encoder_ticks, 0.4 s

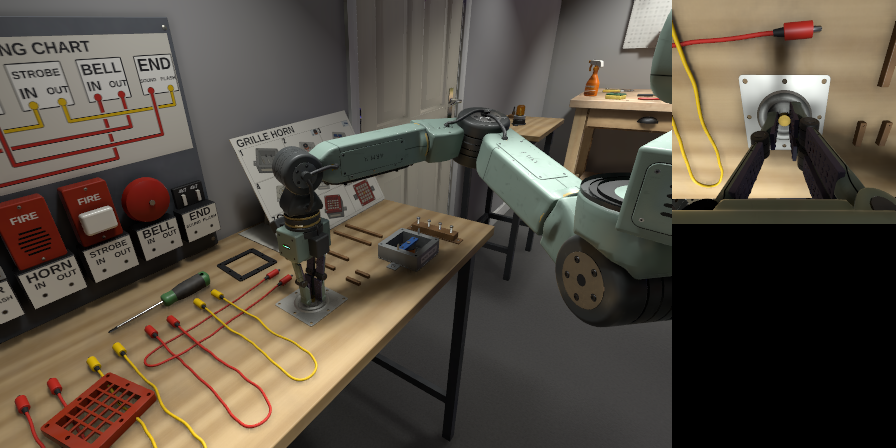R joints 32 104 -87 111 -76 88 68, 641 191 23, 0 0 -100, 19 -98 0, 13. Torso joints 614. Base. Camera 131 483 449, 73 -52 -44, -60 -80 -6
2415,3231,1063,3313,1187,3049,2826,13,614,0,0,2048

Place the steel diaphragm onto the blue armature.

2482,3263,1126,3329,1240,3088,2791,0,614,0,0,2048
